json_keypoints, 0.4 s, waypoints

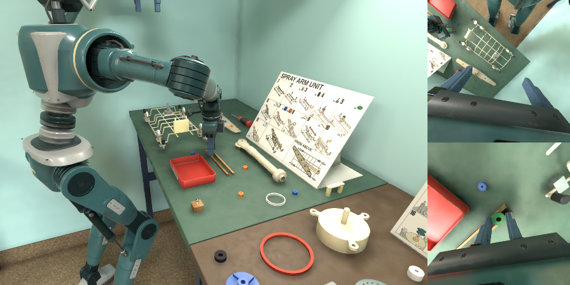R 311 -392 21, 0 -1 -100, 84 55 0, 30. L 351 -26 493, 0 2 -100, -1 100 2, 110. Base. Camera -358 -994 466, 68 60 -42, 66 -75 0
{"right": {"points": [310.9, -390.7, 141.1, 290.6, -405.1, 21.1, 332.3, -378.0, 21.1]}, "left": {"points": [351.1, -28.4, 612.8, 349.8, 38.6, 493.9, 351.5, -91.4, 491.8]}, "base": [0.0, 0.0, 0.000]}

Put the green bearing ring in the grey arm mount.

{"right": {"points": [310.8, -390.8, 146.0, 302.6, -397.4, 26.0, 320.5, -385.7, 26.1]}, "left": {"points": [351.5, -28.7, 612.8, 350.1, 38.3, 494.0, 351.8, -91.6, 491.8]}}
